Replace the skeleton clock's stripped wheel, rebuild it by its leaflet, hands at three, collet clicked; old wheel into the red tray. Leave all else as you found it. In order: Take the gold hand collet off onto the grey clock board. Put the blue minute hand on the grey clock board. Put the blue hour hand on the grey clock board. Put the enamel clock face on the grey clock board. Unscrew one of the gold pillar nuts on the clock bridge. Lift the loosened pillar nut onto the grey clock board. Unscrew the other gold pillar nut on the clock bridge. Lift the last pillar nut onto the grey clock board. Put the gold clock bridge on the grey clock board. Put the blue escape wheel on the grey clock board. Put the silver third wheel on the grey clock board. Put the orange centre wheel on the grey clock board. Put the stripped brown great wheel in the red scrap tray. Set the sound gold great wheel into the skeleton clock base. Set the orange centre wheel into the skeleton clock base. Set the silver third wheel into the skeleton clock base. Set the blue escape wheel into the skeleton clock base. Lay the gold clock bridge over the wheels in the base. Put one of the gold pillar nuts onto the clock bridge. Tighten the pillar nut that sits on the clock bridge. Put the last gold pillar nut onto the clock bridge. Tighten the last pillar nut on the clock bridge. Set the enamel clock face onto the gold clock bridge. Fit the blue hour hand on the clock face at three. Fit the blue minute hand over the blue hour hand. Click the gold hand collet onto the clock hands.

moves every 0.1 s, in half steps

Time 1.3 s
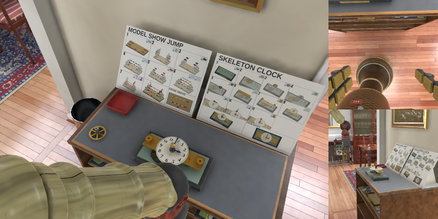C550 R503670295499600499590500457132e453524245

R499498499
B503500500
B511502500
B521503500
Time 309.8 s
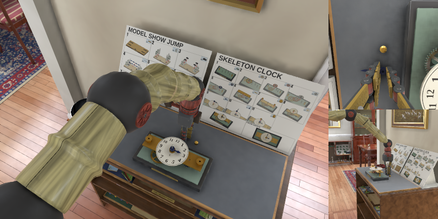C550 R525710394500600500460500409013e483577322

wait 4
R498494496
hold
hold
hold
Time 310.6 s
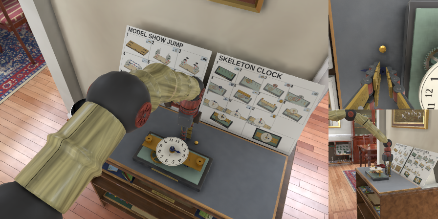C550 R525710394500600500460500409013e483576321

hold
R499488499
R499474499
R497450494
R495432487500502500500
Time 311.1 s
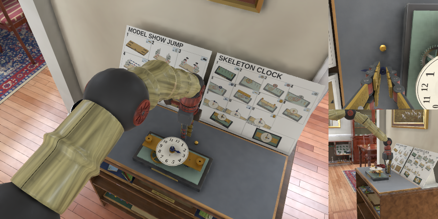C550 R525705394500600500460500409013e482573320

R488418475
R480412462499502501500
R472416449499504501500
R467426436
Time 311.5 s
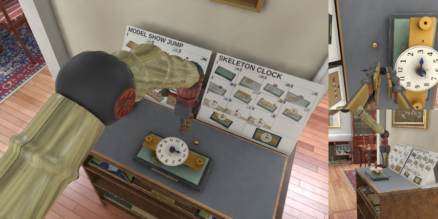C550 R521688387500600501458501409013e477557311

R464436430497504500500
R464442433
R467456442
R475474454499502501500
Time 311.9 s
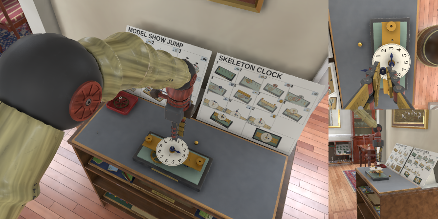C550 R513676373501600501456501410013e470543300

R485500469
R492522482499502501500
R497530492
R498522496
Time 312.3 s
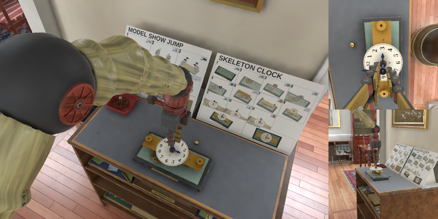C550 R511679369500600500455500411013e469543299

R498508496
hold
hold
hold
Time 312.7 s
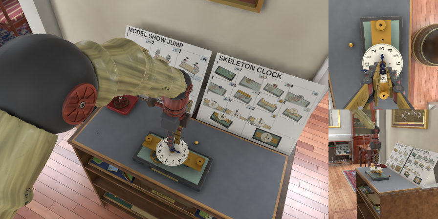C550 R511680369500600500455500411013e469543299

hold
hold
R501498499
hold
R501496499
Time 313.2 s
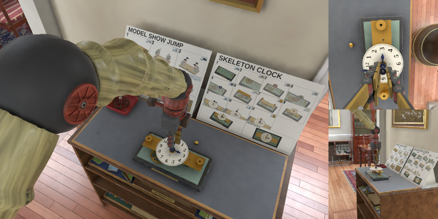C550 R511681369500600500455500411013e470544299

hold
hold
hold
R499498499
R497502497
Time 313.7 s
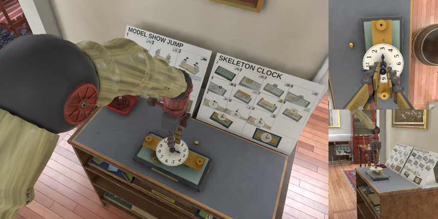C550 R511681369500600500455500411013e470544299

R497504497
R500506497
R500506497
R500508497
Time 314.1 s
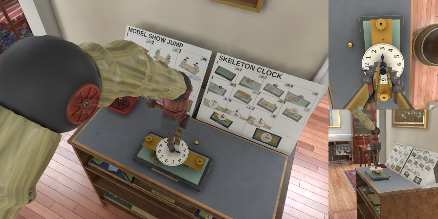C550 R511683369500600500455500411013e470544300

R500508497
R500508497
R500506497
R500508497
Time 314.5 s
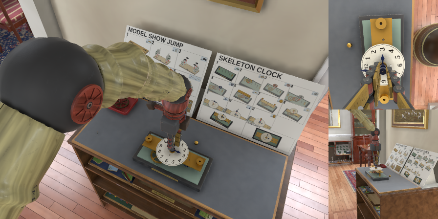C550 R511685369500600500455500411013e470546301

R500508497
R500508497
R500506497
hold
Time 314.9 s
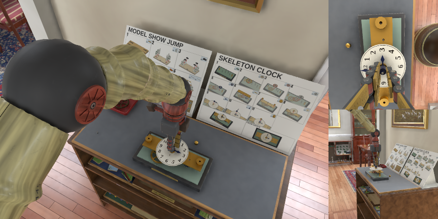C550 R511687369500600500455500411013e471547301

hold
hold
hold
R500498497500500500516
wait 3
